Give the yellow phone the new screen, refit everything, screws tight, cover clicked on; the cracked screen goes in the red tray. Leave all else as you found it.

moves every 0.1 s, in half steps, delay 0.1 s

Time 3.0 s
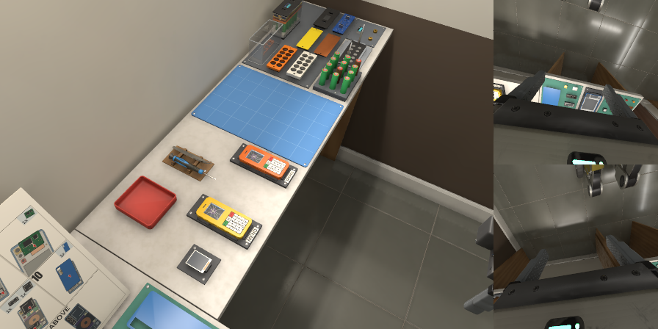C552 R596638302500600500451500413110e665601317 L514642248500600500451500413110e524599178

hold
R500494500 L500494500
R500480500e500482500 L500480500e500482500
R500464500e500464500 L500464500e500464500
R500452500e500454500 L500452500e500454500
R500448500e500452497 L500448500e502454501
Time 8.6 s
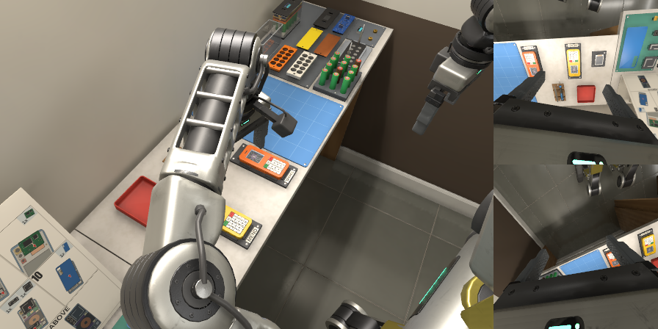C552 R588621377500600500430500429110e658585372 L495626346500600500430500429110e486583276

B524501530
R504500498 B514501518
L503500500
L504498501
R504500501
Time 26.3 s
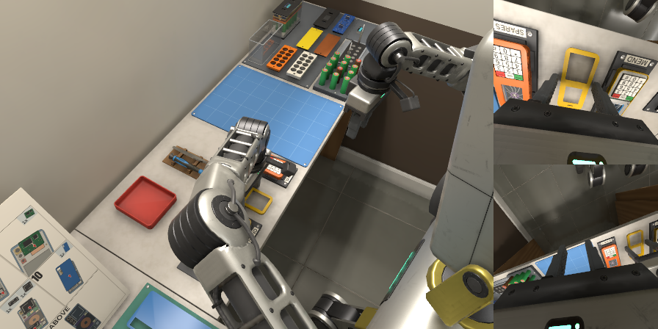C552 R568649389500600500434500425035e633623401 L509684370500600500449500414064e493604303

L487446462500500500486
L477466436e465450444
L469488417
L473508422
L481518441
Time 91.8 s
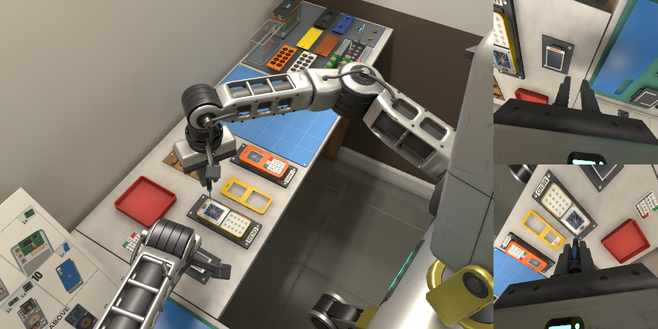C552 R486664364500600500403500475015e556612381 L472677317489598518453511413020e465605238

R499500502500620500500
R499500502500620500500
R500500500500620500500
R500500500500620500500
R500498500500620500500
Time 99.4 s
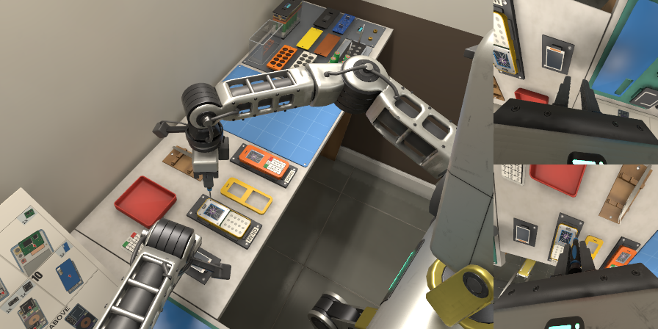C552 R487664364500600500527500596015e557608380 L473677317490598518453511413020e465606238

R502500501500620500500
R502498501500620500500
R500500500500620500500
R501500498500620500500
R500500500500620500500
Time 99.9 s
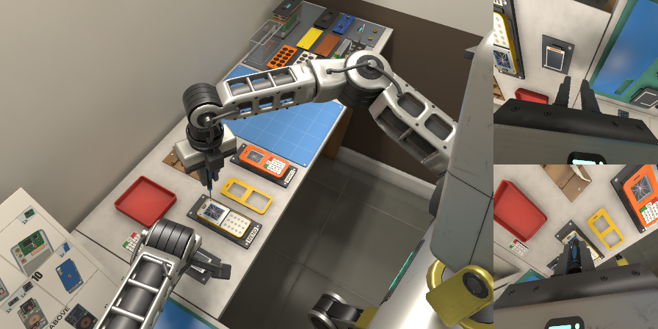C552 R487664364500600500595500530015e557606380 L472677317489598518453511413020e465606238

R500498500500620500500
R501500498500620500500
R501500498500620500500
R501500498500612500500
R500500500500572500500
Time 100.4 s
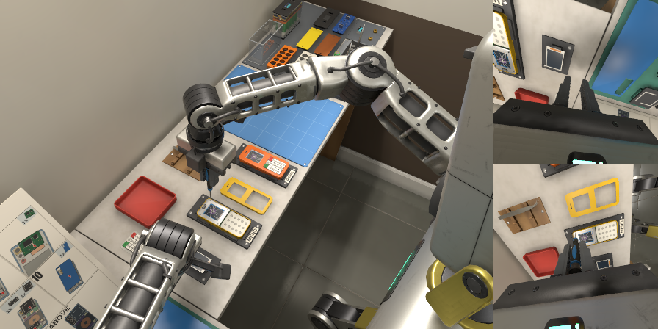C552 R487664364500600500570500429015e557602378 L472677317489598518453511413020e465606238

R500500500500528500500
hold
hold
R498502499
R498504499
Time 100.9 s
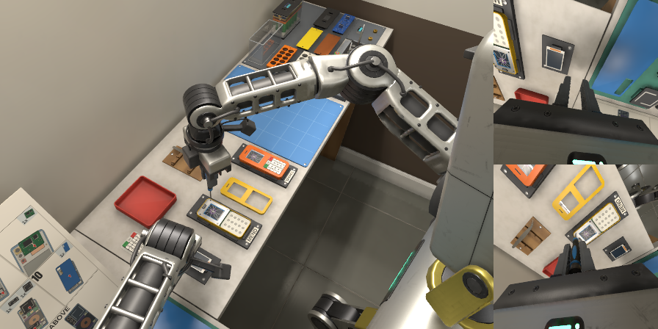C552 R487664364500600500553500415015e557602378 L472677317489598518453511413020e465606238

R498506499
R500508500500492500500
R500506500500450500500
R500504500500406500500
R500504500498384499500
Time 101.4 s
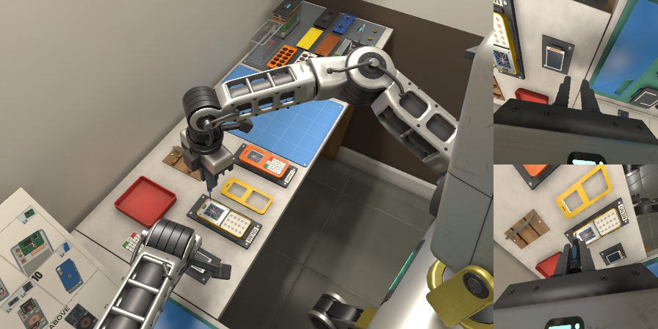C552 R487665364500600501578500438015e557604379 L473677317489598518453511413020e465606238

R500504503498380499500
R502504501500378500500
R502504501500378500500e501510506
R499504502500378500500
R499504502500380500500
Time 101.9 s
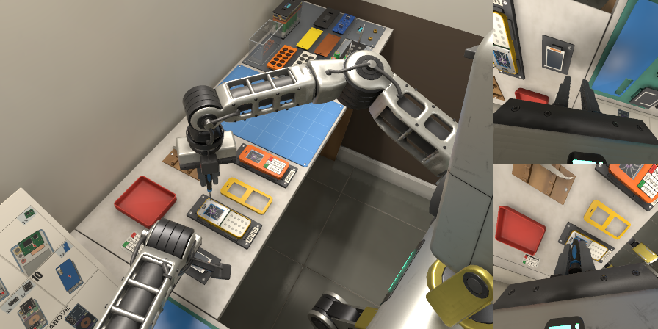C552 R487665364500600500591500542015e557607380 L473677317489598518453511413020e465606238

R499504502500380500500
R499504502500378500500
R499504502500378500500
R500504500500378500500
R500504500500380500500
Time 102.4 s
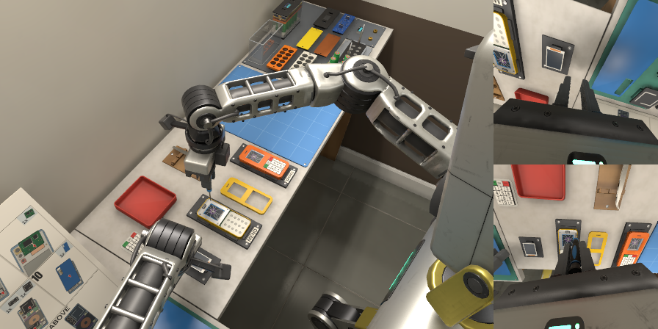C552 R486665364500600500504500600015e557610381 L473677317489598518453511413020e465606238

R500504500500380500500
R500504500500378500500
R500504500500378500500
R500504500500378500500
R499504502500378500500e502502501
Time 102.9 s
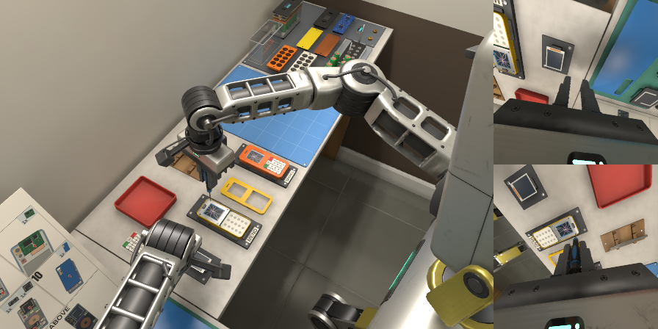C552 R487665364500600500412500548015e556612381 L473677317489598518453511413020e465606238

R499504502498378499500
R500504500500380500500
R500504500499380502500
R500504500499378502500
R500504500500378500500
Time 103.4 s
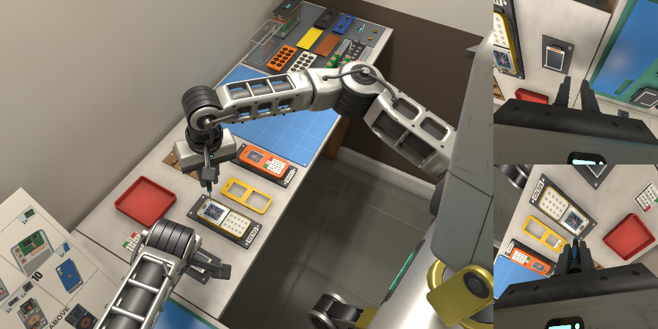C552 R487665364500600500417500444015e556614381 L473677317489598518453511413020e465606238

R500504500500378500500
R500504500500378500500
R500504500500386500500
R500504500500428500500
R500504500500472500500
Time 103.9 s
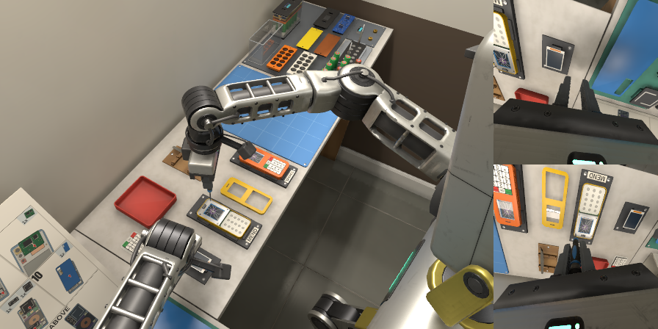C552 R487665364500600501499501400015e556615381 L473677317489598518453511413020e465606238

hold
hold
R500498500
R500494500497508500500
R500494500499548502500
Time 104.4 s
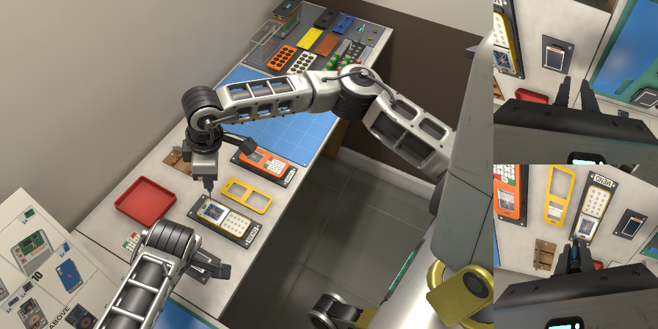C552 R487665364500600500499500400015e556615381 L472677317490598518453511413020e465606238

R499496502500592500500
R500500500500616500500
R500500500500620500500
R500500500500620500500e501488498
R497498500500620500500
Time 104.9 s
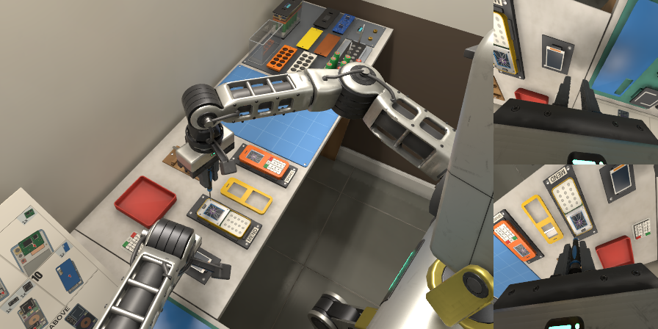C552 R487664364500600500416500445015e557613381 L472677317489598518453511413020e465606238

R497500500500620500500
R500500500500620500500
R502500501500620500500
R502500501499620502500
R499500502499620502500
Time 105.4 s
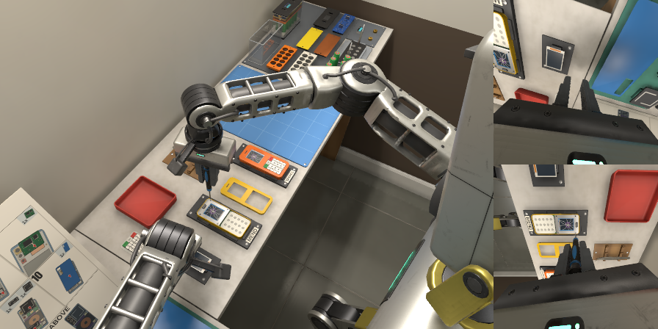C552 R487664364500600500413500550015e557611381 L472677317489598518453511413020e465606238

R499500502500620500500
R500500500500620500500
R500500500500620500500
R502500501500620500500e502482497
R502498501500620500500
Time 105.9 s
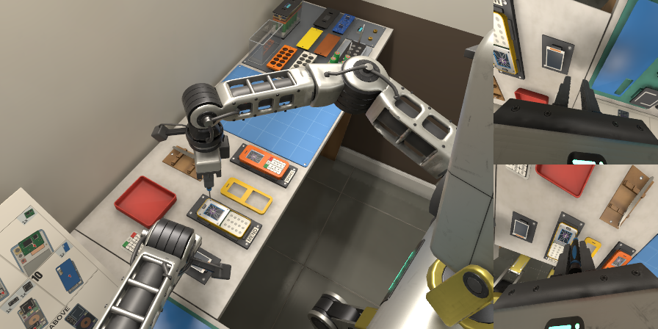C552 R486664364500600500506500600015e557609381 L472677317489598518453511413020e465606238

R500498500500620500500
R500500500500620500500
R501500498500620500500
R503500500500618500500
R500500500500618500500
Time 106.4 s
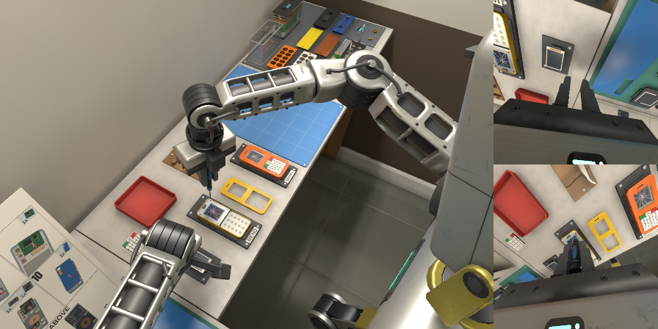C552 R487664364500600500592500540015e557606380 L472677317489598518453511413020e465606238

R500500500500620500500
R500500500500620500500
R501500498500620500500
R501500498500620500500
R501500498500612500500
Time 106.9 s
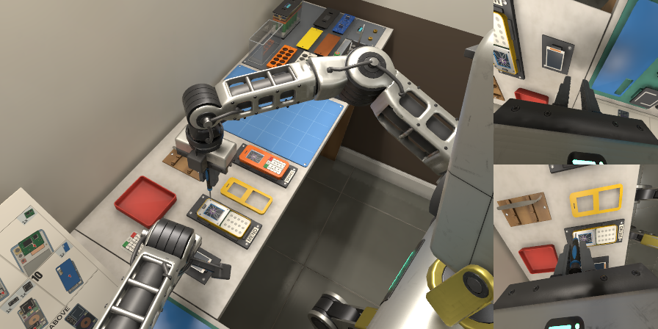C552 R487664364500600501577500437015e557603379 L472677317489598518453511413020e465606238

R500500500500572500500
hold
hold
hold
R500502500
R498504499
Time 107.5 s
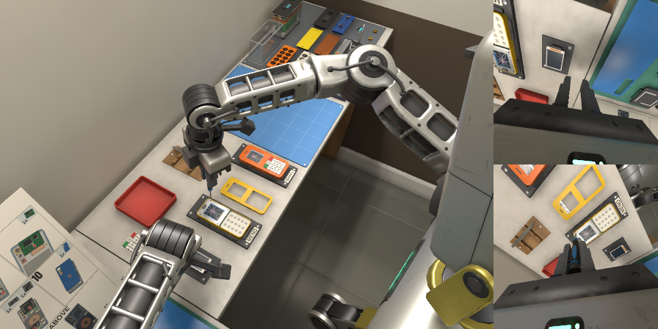C552 R487664364500600501554500416015e557602378 L472677317489598518453511413020e465606238

R498506499
R500506500500492500500
R502504501500452500500
R502504501500408500500
R499504502500386500500
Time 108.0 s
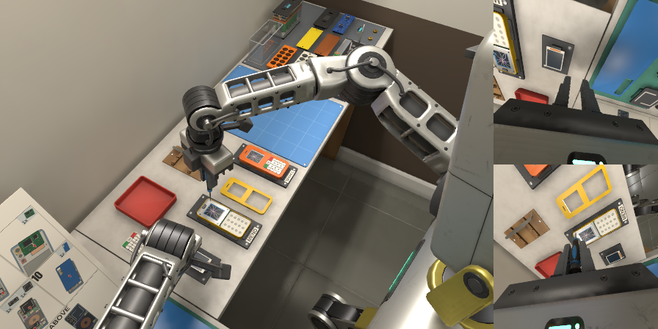C552 R487665364500600500579500439015e557604379 L473677317489598518453511413020e465605238

R499504502500380500500
R499504502500380500500
R499504502500380500500
R500504500500380500500e499506502
R499504502500380500500
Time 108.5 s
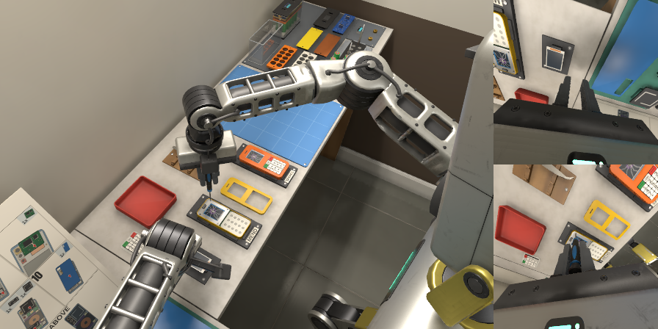C552 R487665364500600500585500552015e557607380 L473677317489598518453511413020e465606238

R500504500500380500500
R499504502500380500500
R499504502500380500500
R499504502500380500500
R500504500500380500500
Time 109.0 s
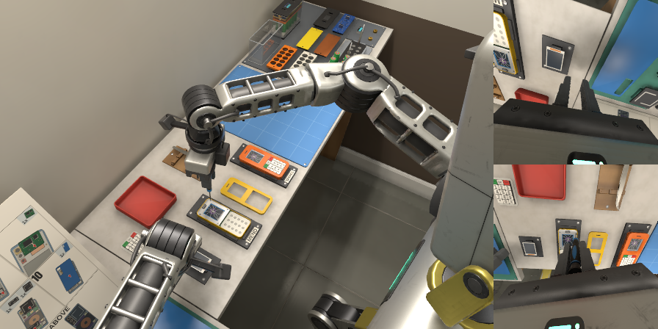C552 R486665364500600500502500600015e557610381 L473677317489598518453511413020e465606238

R500504500500380500500
R500504500500380500500
R500504500500380500500
R500504500500380500500
R500504500500380500500
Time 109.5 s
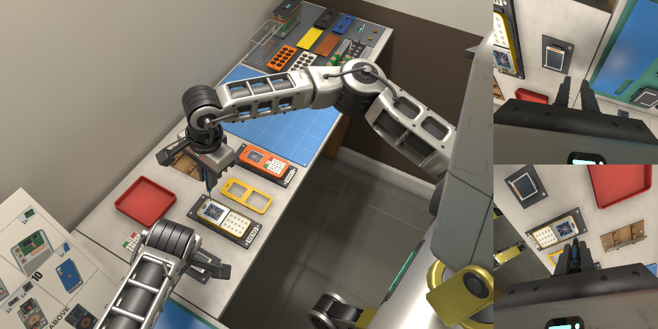C552 R486665364500600500412500547015e557612381 L473677317489598518453511413020e465606238

R500504500500380500500
R500504500500380500500
R500504500500380500500
R500504500500380500500
R500504500500380500500
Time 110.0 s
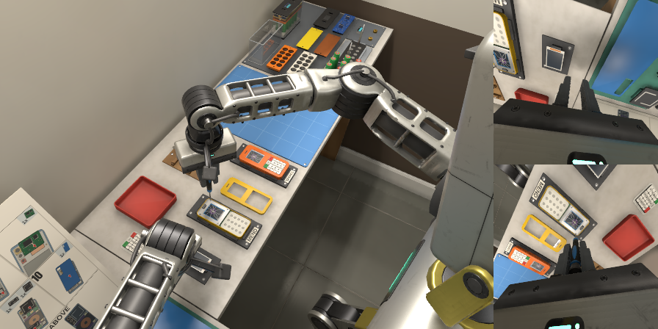C552 R487665364500600500418500443015e556614381 L473677317489598518453511413020e465606238

R500504500500380500500
R500504500500380500500
R500504500500388500500e500498500
R500504500500430500500
R500504500500474500500
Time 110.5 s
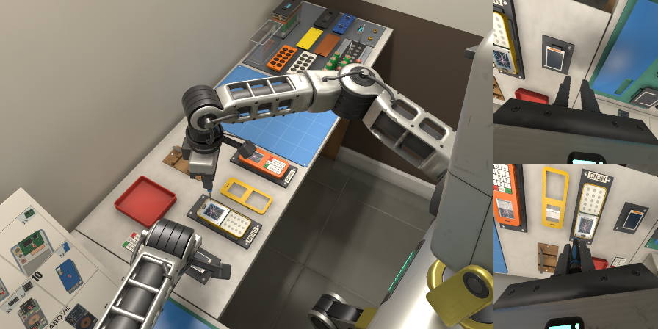C552 R487665364500600500500500400015e556614382 L473677317489598518453511413020e465606238

hold
hold
R500496500
R500490500
R500488500
R498494499500508500500
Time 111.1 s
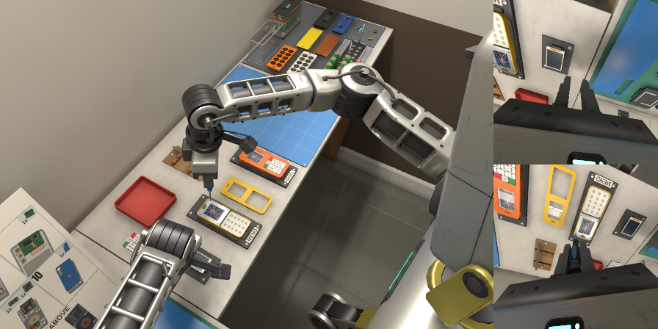C552 R487664364500600500502500400015e557614381 L472677317490598518453511413020e465606238

R498500496500548500500
R497500495500594500500
R495500493500616500500
R495500493500618500500
R495502493500618500500
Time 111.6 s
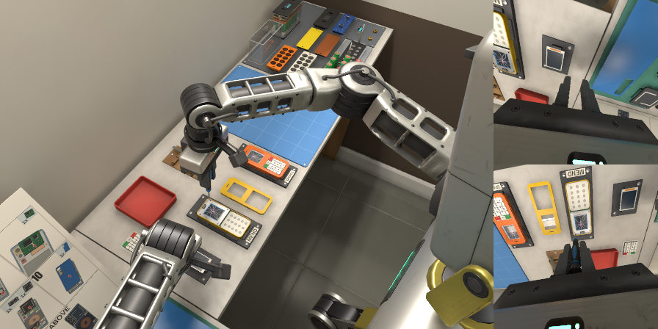C552 R486664363500600500439500421015e556613380 L472677317489598518453511413020e465606238

R495502493500620500500
R495502493500620500500
R495500493500618500500
R497500495500618500500
R497500495500620500500
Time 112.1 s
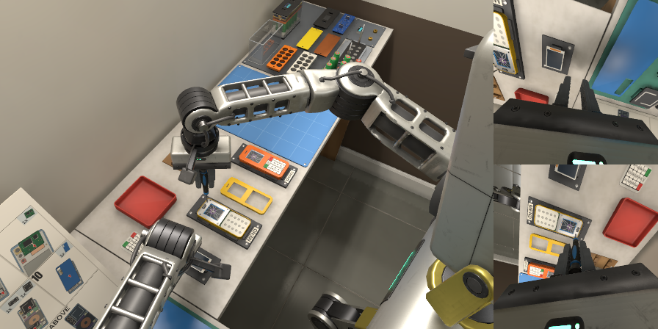C552 R485664361500600500402500518015e554612379 L472677317489598518453511413020e465606238

R497500495500620500500
R497500495500620500500e499486494
R497500495500620500500
R496500492500618500500
R498502493500618500500
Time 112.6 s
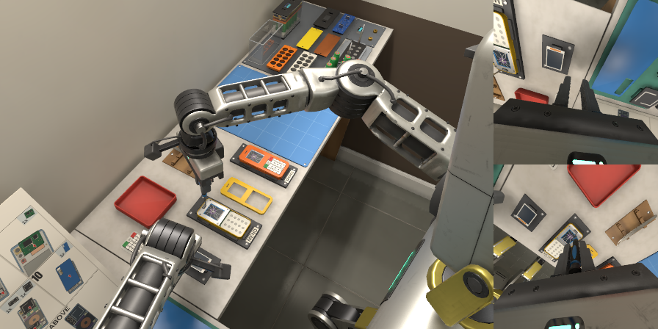C552 R484664359500600500471500596015e554609377 L472677317489598518453511413020e465605238

R497502495502620501500
R497500495502620501500
R498500493500620500500
R498500493500620500500
R498500493500618500500
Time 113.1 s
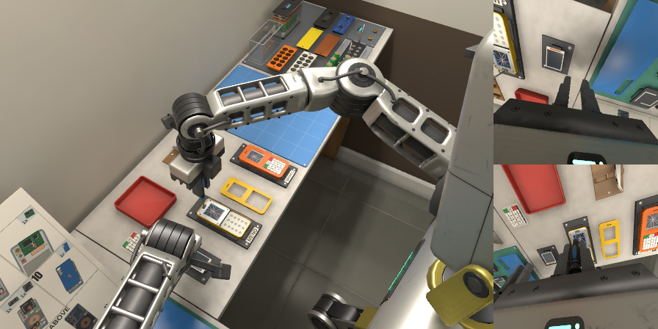C552 R483664358500600500572500569015e553607375 L472677317489598518453511413020e465605238

R496500492500618500500
R496502492500620500500
R497502495500620500500e497484488
R497500495500620500500
R496500492500620500500
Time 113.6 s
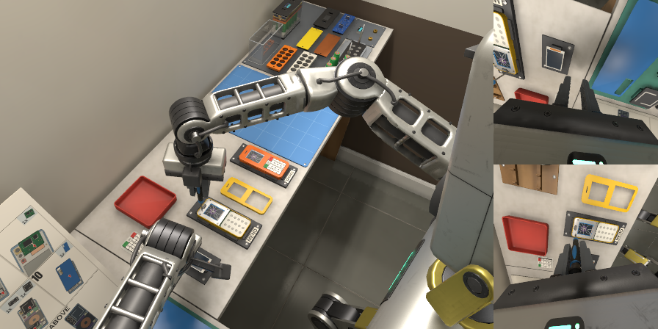C552 R482665356500600501595500468015e552604372 L473677317490598518453511413020e465606238

R496500492500610500500
R498500496499570502500
R498500499499526502500
hold
hold
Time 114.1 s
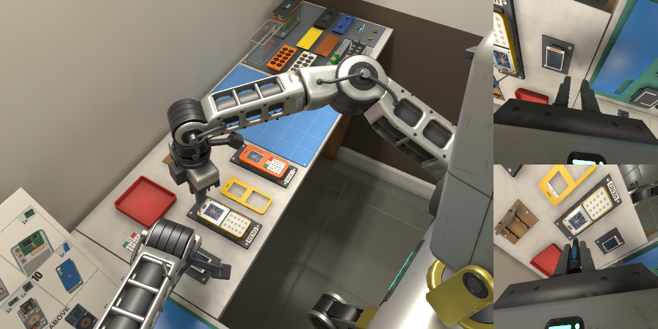C552 R481665355500600500556500417015e551602371 L473677317489598518453511413020e465606238

R501502498
R501506498
R500512500
R500514500500492500500
R502514501501452498500
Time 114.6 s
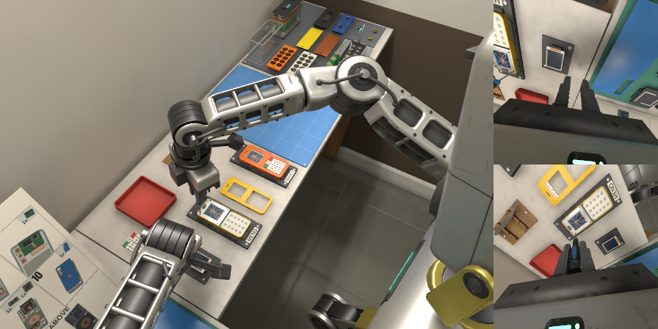C552 R482665354500600500558500419015e551603371 L473677317489598518453511413020e465606238

R500514503501408498500
R500514503500384500500
R500514503500380500500
R499514502501378498500
R499514502501378498500
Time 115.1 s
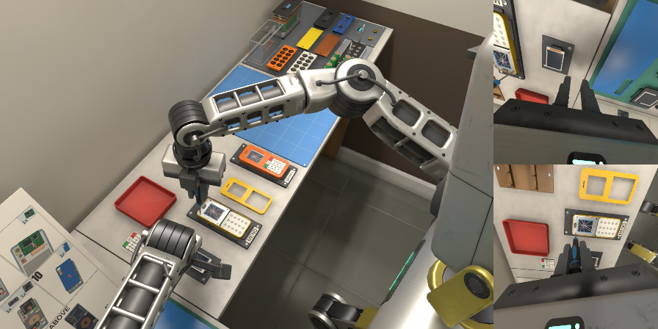C552 R482665355500600500600500502015e551606373 L473677317489598518453511413020e465606238

R499514502500378500500
R500514503500380500500
R499514502500380500500
R500514500500378500500
R500514500500378500500
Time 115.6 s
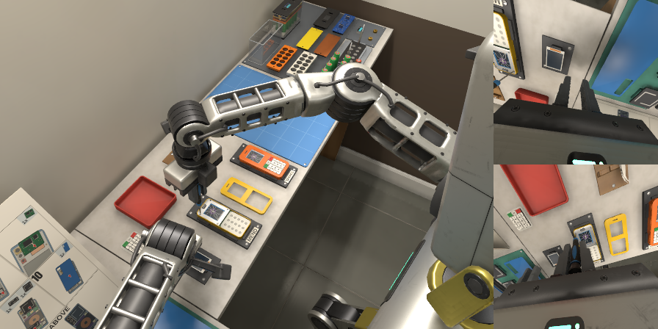C552 R481665355499600500543500590015e551609374 L473677317489598518453511413020e465606238

R500514500501378498500
R500514500500378497500
R500514500500378497500
R500514500498380499500
R500514500500380500500
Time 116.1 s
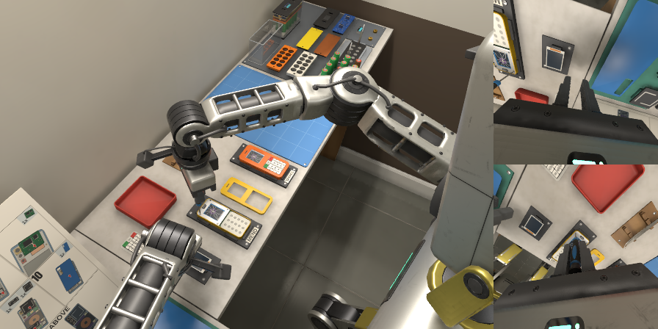C552 R481665355499600500439500579015e551612374 L473677317489598518453511413020e465606238

R500514500500378500500
R500514500501378498500
R500514500500378497500
R502514501500378497500
R502514501500380500500e502506504
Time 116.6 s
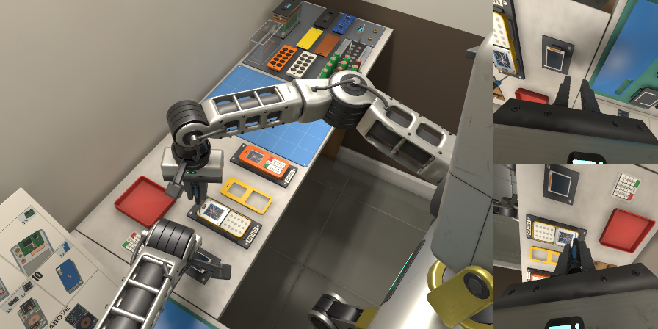C552 R481665354500600500402500481015e551614374 L473677317489598518453511413020e465606238

R502514501500380500500e500504503
R502514501501378498500
R502514501501378498500
R502514501501380498500
R502514501501388498500
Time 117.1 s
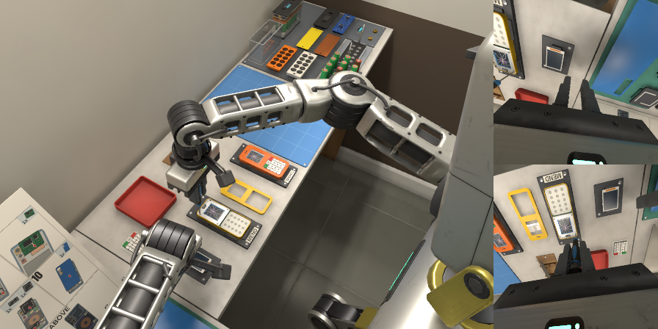C552 R481665354499600500471500404015e551614375 L473677317489598518453511413020e465606238

R502514501501428498500
R500514500500470497500
hold
hold
R502504501500500500500
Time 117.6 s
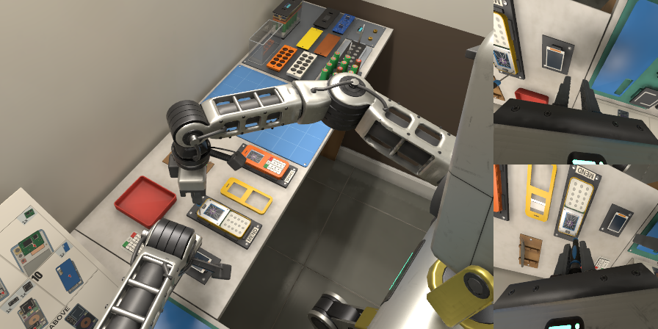C552 R481665354500600500504500400015e550615375 L473677317489598518453511413020e465606238

R502496501500508500500
R500494500500548500500
R498494499500594500500
R500498500500616500500
R499500502500620500500
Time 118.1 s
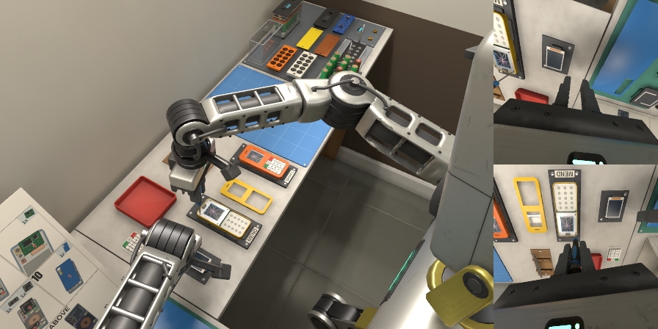C552 R481664354500600500449500414015e551614375 L472677317489598518453511413020e465606238

R499500502500620500500
R498500499500620500500
R500500500500620500500
R499500502499620502500
R499500502499620502500
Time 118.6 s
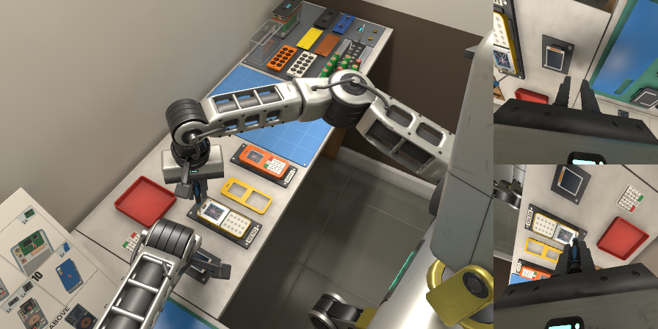C552 R481664355500600500402500517015e551612374 L472677317489598518453511413020e465606238

R500500500500620500500e500488497
R500500500500620500500
R500500500500618500500
R502502501500618500500
R502500501500620500500
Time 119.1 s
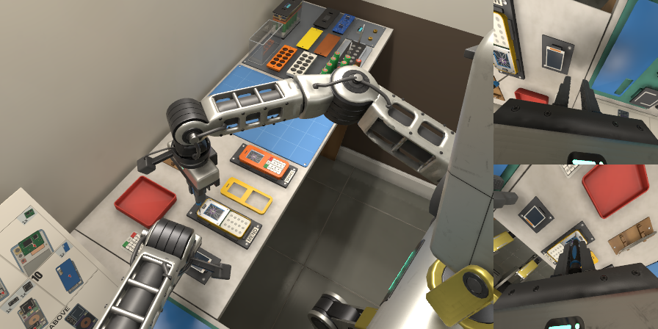C552 R481664355500600500460500592015e551610374 L472677317489598518453511413020e465606238

R502500501500620500500
R500500500500620500500
R500500500500620500500
R500500500500620500500
R502500501500620500500e501484496
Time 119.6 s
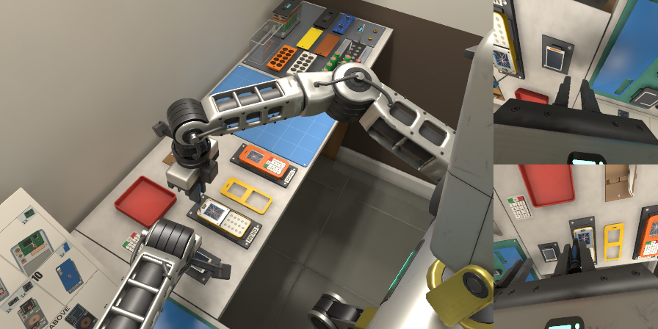C552 R481665355500600500564500577015e551608374 L472677317489598518453511413020e465606238

R500500500500620500500
R501500498500620500500
R501500498500620500500
R500500500500620500500
R500500500500620500500
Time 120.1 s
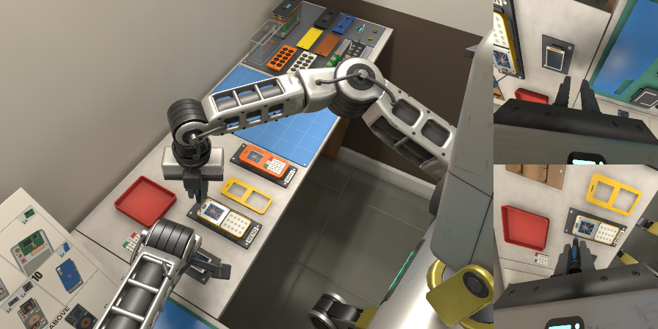C552 R482665355500600500597500478015e551604372 L472677317489598518453511413020e465605238

R500500500500620500500
R501500498500612500500
R500500500500570500500
R498500499500526500500
hold
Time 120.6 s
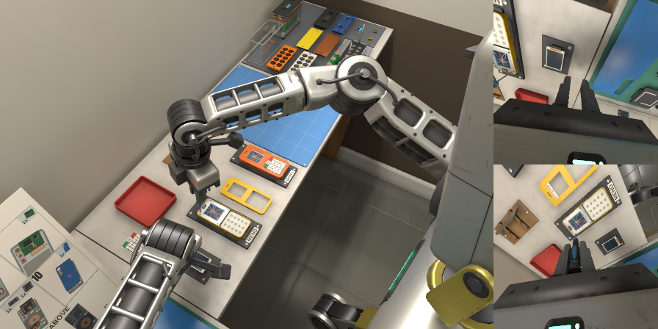C552 R481665355500600500555500417015e551602371 L472677317489598518453511413020e465606238

hold
R500502500
R500504500
R500506500
R500508500500492500500
R500506500500452500500
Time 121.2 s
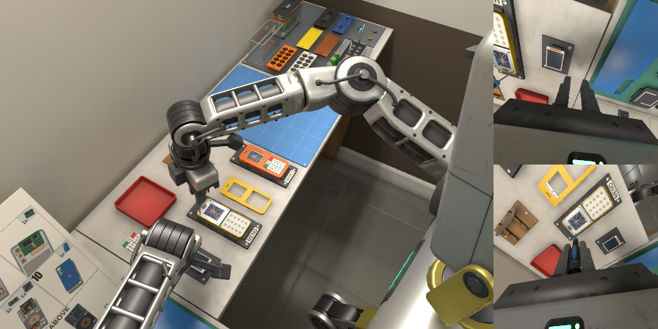C552 R481665355500600500556500417015e551603371 L472677317489598518453511413020e465605238

R500504500500406500500
R500504500498384499500
R500504500498380499500
R500504500500378500500
R502504501500378500500
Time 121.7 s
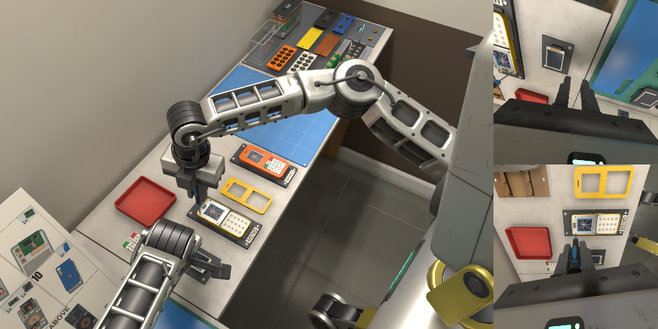C552 R481665355500600500600500490015e551606372 L473677317489598518453511413020e465606238

R500504500500378500500
R500504500498378499500
R500504500500378500500
R500504500500378500500
R500504500500378500500e499506502
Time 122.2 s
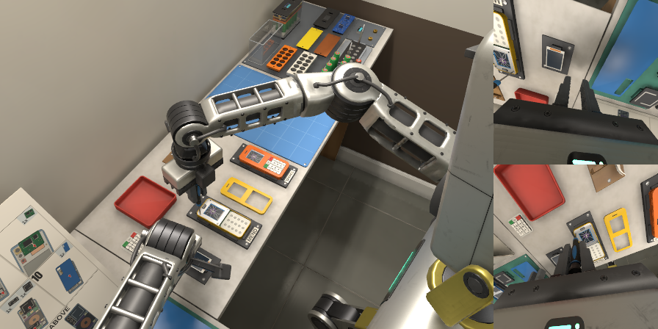C552 R481665355499600501553500585015e551609374 L473677317489598518453511413020e465606238

R500504500500380500500
R500504500500380500500
R500504500500378500500
R500504500500378500500
R500504500500378500500
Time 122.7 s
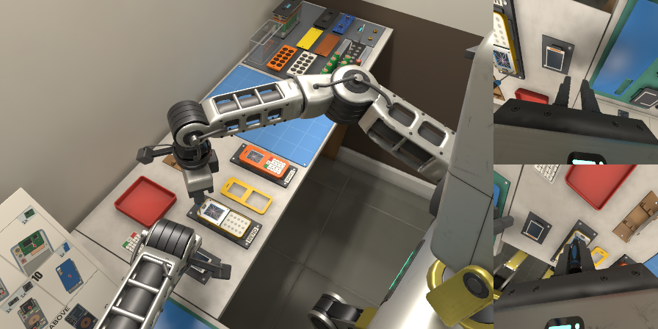C552 R481665355499600500439500580015e551611374 L473677317489598518453511413020e465606238

R500504500501378498500
R500504500501378498500
R500504500500378500500
R500504500498378499500
R500504500500378500500
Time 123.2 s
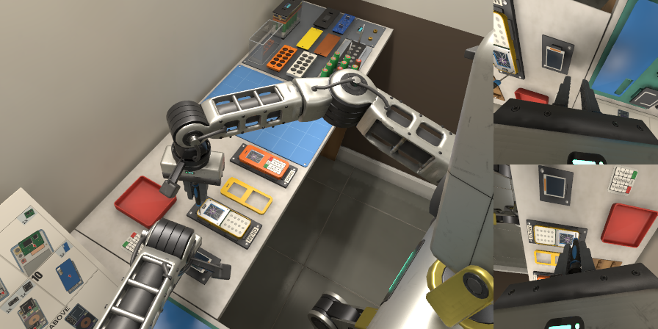C552 R481665354500600500400500492015e551613374 L473677317489598518453511413020e465606238

R500504500500378500500
R500504500500378500500
R500504500500378500500
R500504500500378500500
R500504500500388500500
